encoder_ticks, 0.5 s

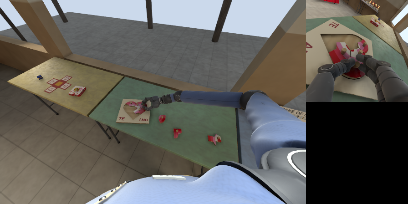R joints 55 45 -90 93 -15 6 117, 797 -44 52, 32 78 -53, 91 -10 40, 3, tips 0 -16 176, 15 5 177, -15 14 178. Torso joints 850. Base. Head -10 50. Camera 133 -20 881, 63 -11 -77, -17 -99 0
2672,2559,1025,3104,1882,2114,3376,3,0,-16,176,15,5,177,-15,14,178,850,0,0,2048,1937,2615

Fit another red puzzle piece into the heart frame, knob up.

2666,2556,1025,3096,1885,2117,3371,0,0,-12,175,15,5,177,-15,7,176,850,0,0,2048,1938,2615
